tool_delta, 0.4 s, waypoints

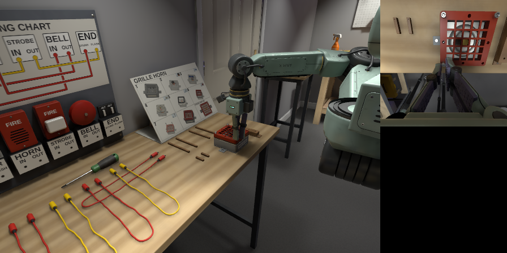R 150 369 674, 0 100 0, 66 0 75, 8. Base. Camera 449, -3 44 90, 100 6 0

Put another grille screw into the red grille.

R500500506500500500492 B500500500
